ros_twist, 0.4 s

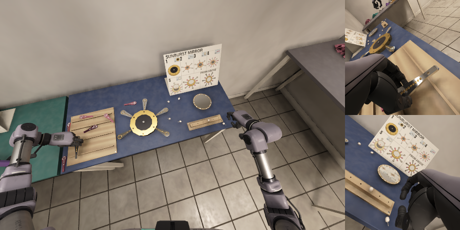R 470 -351 134, 13 3 -99, 96 25 14, 4, tips 15 33 108, 22 60 110, 5 43 74, -11 40 66, -27 38 60. L 346 604 47, -1 1 -100, -21 98 1, 23, tips 15 -26 124, 22 -64 126, 5 -65 126, -12 -42 56, -28 -39 51. Base. Head 0 66. Camera 220 0 786, 41 0 -91, 0 -100 0

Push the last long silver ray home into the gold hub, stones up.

right_twist: {linear: {x: 0.000, y: 0.000, z: 0.000}, angular: {x: 0.00, y: 0.00, z: 0.00}}
right_gripper: {position: 0.004}
right_thumb: {thumb_x: 0.000, thumb_y: 0.000, thumb_z: 0.000}
right_index: {index_x: 0.000, index_y: 0.000, index_z: 0.000}
right_middle: {middle_x: 0.000, middle_y: 0.000, middle_z: 0.000}
right_ring: {ring_x: 0.000, ring_y: 0.000, ring_z: 0.000}
right_little: {little_x: 0.000, little_y: 0.000, little_z: 0.000}
left_twist: {linear: {x: -0.005, y: -0.079, z: 0.039}, angular: {x: 0.34, y: 0.73, z: 0.41}}
left_gripper: {position: 0.008}
left_thumb: {thumb_x: 0.000, thumb_y: 0.000, thumb_z: 0.000}
left_index: {index_x: 0.000, index_y: 0.000, index_z: 0.000}
left_middle: {middle_x: 0.000, middle_y: 0.000, middle_z: 0.000}
left_ring: {ring_x: 0.000, ring_y: 0.000, ring_z: 0.000}
left_little: {little_x: 0.000, little_y: 0.000, little_z: 0.000}
cmd_vel: {linear: {x: 0.000, y: 0.000}, angular: {z: 0.000}}
head: {pan: 0.00, tilt: 0.00}
